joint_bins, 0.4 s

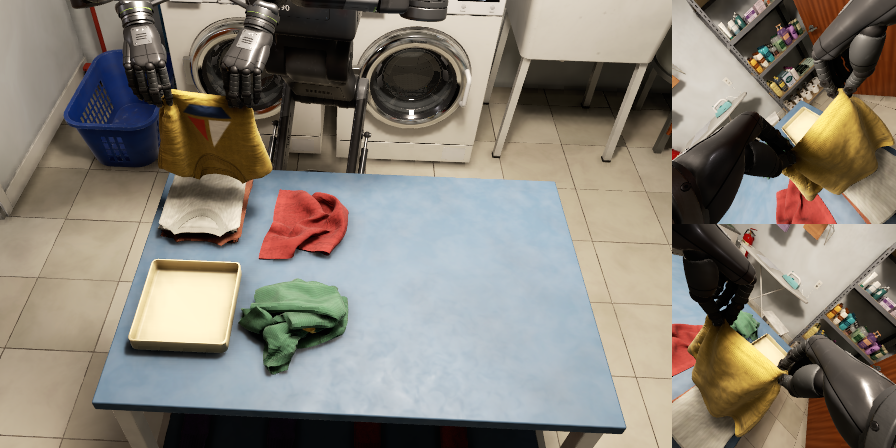R joints 96 47 -70 98 77 -68 27, 562 -162 306, 14 12 -98, 89 43 18, 0, tips 12 47 123, 23 58 127, 2 53 129, -12 47 122, -27 49 109. L joints 112 20 -91 96 65 -74 73, 542 -21 306, 17 -8 -98, -97 15 -18, 0, tips 19 -39 125, 22 -55 127, 5 -52 125, -13 -47 121, -28 -49 109. Torso joints 286. Base. Camera 1511 344 1034, -68 -11 -73, -18 98 2

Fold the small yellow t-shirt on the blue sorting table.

129 129 129 131 130 124 130 0 128 128 128 128 128 128 128 128 128 128 128 128 128 128 128 129 129 130 131 131 124 128 0 128 128 128 128 128 128 128 128 128 128 128 128 128 128 128 128 128 128 128
